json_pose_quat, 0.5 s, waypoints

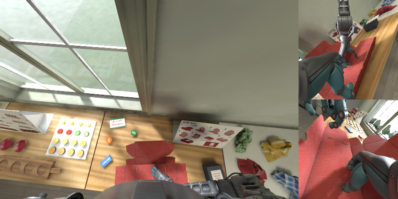R -39 -68 18, 5 -2 -100, 46 89 1, 52, tips 15 13 124, 21 80 125, 4 80 125, -12 81 122. L -160 30 93, 19 -4 -98, -79 58 -18, 33, tips 15 -14 110, 15 -80 111, 6 -43 74, -10 -41 66. Base. Head 0 69. Camera 216 0 963, 36 0 -93, 0 -100 0
{"right": {"position": [-0.039, -0.068, 0.018], "rotation": [0.024, 0.239, 0.971, -0.003], "gripper": 0.052, "thumb": [0.015, 0.013, 0.124], "index": [0.021, 0.080, 0.125], "middle": [0.004, 0.080, 0.125], "ring": [-0.012, 0.081, 0.122]}, "left": {"position": [-0.160, 0.030, 0.093], "rotation": [0.075, -0.452, 0.887, -0.062], "gripper": 0.033, "thumb": [0.015, -0.014, 0.110], "index": [0.015, -0.080, 0.111], "middle": [0.006, -0.043, 0.074], "ring": [-0.010, -0.041, 0.066]}, "base": [0.000, 0.000, 0.000], "head": [0.000, 1.199]}

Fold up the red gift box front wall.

{"right": {"position": [-0.012, -0.068, 0.013], "rotation": [0.032, 0.245, 0.969, -0.008], "gripper": 0.057, "thumb": [0.015, 0.009, 0.125], "middle": [0.004, 0.081, 0.126]}, "left": {"position": [-0.132, 0.034, 0.094], "rotation": [0.074, -0.441, 0.892, -0.062], "gripper": 0.032, "middle": [0.006, -0.044, 0.074]}, "head": [0.000, 1.198]}
